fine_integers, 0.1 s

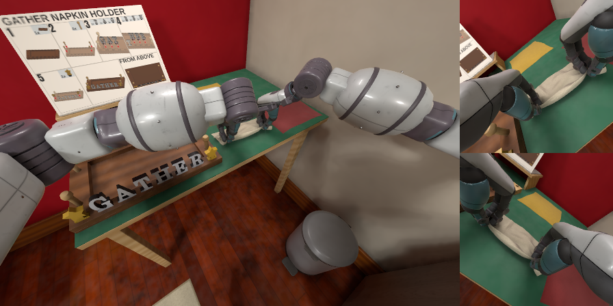R 751 -283 28, -1 0 -100, 91 42 -1, 0, tips 25 52 153, 29 70 153, 8 62 155. L 705 -119 28, 0 0 -100, -99 -16 0, 0, tips 22 -55 153, 31 -72 155, 6 -65 152. Base. Camera 257 -18 458, 65 -15 -75, -23 -97 0
75078,-28289,2834,-16838,-26382,110,0,2519,5187,15278,2934,7024,15298,750,6161,15465,70546,-11948,2816,23944,-20292,1,0,2208,-5481,15251,3085,-7200,15461,590,-6545,15196,0,0,0

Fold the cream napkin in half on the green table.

74981,-28266,3036,-16837,-26381,110,0,2517,7924,13997,2901,5602,14720,722,5092,14866,70447,-11926,2916,23938,-20287,-6,33,2496,-8188,13989,2902,-5372,14727,664,-6146,15006,-6,10,2
